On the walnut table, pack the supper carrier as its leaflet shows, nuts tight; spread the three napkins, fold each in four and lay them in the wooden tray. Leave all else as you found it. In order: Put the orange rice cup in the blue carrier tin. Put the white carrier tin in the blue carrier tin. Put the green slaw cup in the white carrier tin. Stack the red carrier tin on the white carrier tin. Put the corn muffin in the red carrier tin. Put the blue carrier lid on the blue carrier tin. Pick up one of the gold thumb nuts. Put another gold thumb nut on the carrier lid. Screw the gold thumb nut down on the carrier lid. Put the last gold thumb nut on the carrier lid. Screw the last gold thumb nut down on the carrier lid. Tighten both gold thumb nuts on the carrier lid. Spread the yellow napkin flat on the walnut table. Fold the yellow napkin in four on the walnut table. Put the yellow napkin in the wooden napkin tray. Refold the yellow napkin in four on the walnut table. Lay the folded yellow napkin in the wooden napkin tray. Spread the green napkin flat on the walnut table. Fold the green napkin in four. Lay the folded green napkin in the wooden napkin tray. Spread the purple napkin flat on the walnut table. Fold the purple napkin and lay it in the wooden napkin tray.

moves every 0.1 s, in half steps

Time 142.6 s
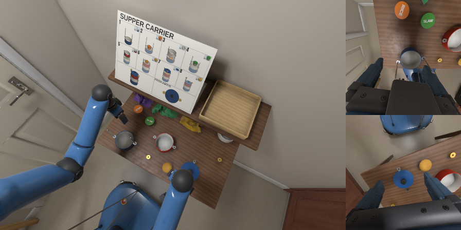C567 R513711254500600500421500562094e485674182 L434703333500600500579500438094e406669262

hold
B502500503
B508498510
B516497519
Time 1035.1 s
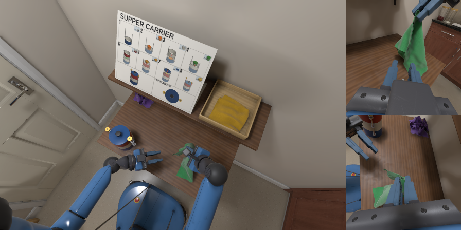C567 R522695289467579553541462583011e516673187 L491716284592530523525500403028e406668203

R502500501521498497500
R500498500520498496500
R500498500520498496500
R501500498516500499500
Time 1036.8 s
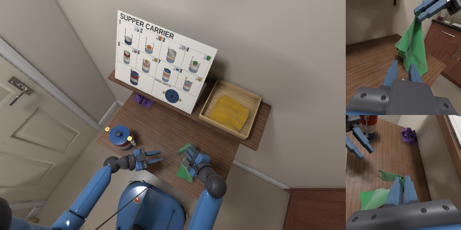C567 R523694289468567567538445574011e513673177 L491715285592530523525500403028e406668203

R511484496500498504500 L507486499500504500500
R515482496500498504500 L509482500500504500500
R515480496499498506500 L511480501500504500500
R515478496497496505500 L511480501500504500500
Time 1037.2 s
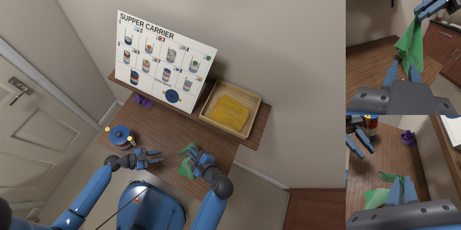C567 R526690288465566566539446575011e513673179 L493711284593531521522500402028e406668204

R516478494497496505500 L510480502500504500500
R516480494499498506500 L508480502500504500500
R515480496500498504500 L509480500500506500500
R515478496498496504500 L511480501
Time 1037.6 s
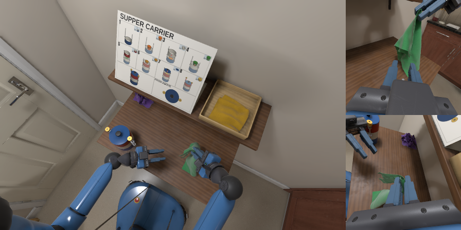C567 R529686287461565565540449576011e515673183 L495708285593531518519500402028e406668205

R515478496497496505500 L511480501500504500500
R515478496 L511480501500506500500
R515478496500500504500 L511480501
R515478496498498504500 L509480500500504500500
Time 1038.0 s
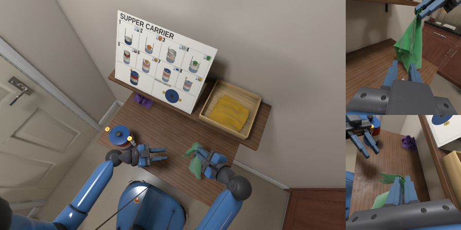C567 R533681286457564563540451577011e517673186 L497703285594531514515500401028e406669207

R513478495498498504500 L509480500500504500500
R515478496498498504500 L509480500500504500500
R515478496498498504500 L509480500500504500500
R515478496 L511480501500504500500
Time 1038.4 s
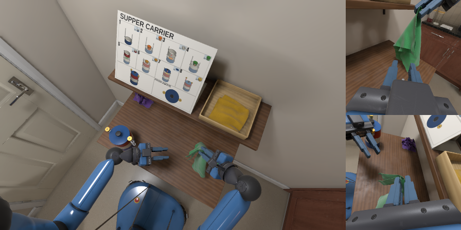C567 R536677285455564562540453578011e520672190 L499699285594531512513500401028e407669208

R515478496498500504500 L511480501500506500500
R512480497 L509480500
R510484498499498502500 L506484501500504500500
R510486498499498502500 L504488500
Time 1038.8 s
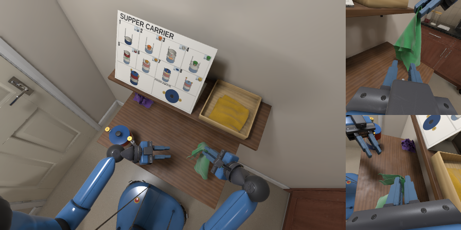C567 R539672284453564561541454579011e523672193 L501694285595531508509500400028e407670210

R507490499 L504492500
R503494499 L503494499
hold
hold
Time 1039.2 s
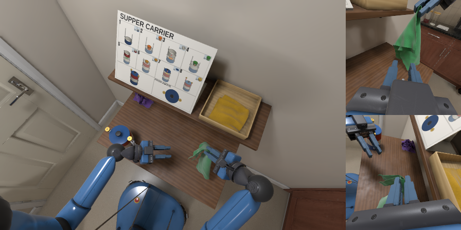C567 R540670284452564561541455579011e524672194 L502693285595531508508500400028e407670211

L500500500
hold
hold
hold
